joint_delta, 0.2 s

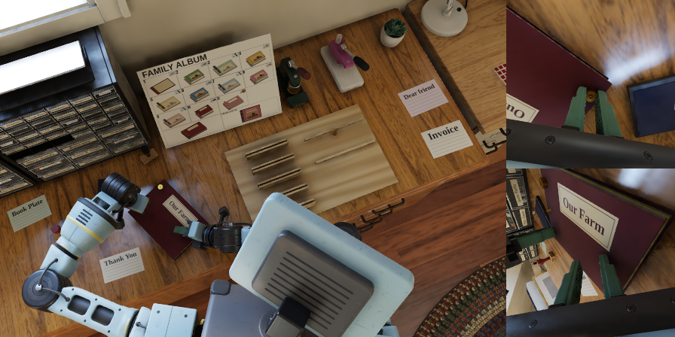R joints 104 -12 -92 88 50 -42 -63, 378 319 51, 11 78 -61, -8 -61 -79, 24. L joints 106 83 -77 109 -94 87 -168, 434 478 43, -1 2 -100, 23 97 1, 14. Torso joints 304. Base. Camera 142 62 1435, 32 5 -95, 14 -99 0

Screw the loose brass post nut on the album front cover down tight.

R499499496496504499497501 L495501506500499497604510 B500500500
